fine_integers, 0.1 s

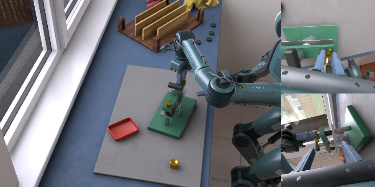R 412 26 126, 91 42 0, 0 -1 -100, 74. L 498 42 171, -1 -1 -100, -47 -88 1, 18. Base. Camera 429 1337 1305, 13 -71 -69, -98 -19 1
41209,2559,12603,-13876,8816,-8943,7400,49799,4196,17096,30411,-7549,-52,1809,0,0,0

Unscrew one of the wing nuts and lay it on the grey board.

41210,2562,12596,-13878,8817,-8944,7400,49800,4196,17396,30410,-7550,-56,0,-12,14,1
